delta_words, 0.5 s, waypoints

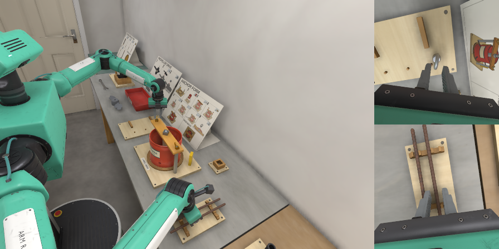R 82 698 391, 31 94 17, 49 -1 -87, 23. L -129 684 1031, 0 100 0, 99 0 15, 23. Base. Camera 768, 5 58 81, 100 -8 0

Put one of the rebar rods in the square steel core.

R left 3 down 39 away 3 tipleft 1 L right 0 tipaway 0
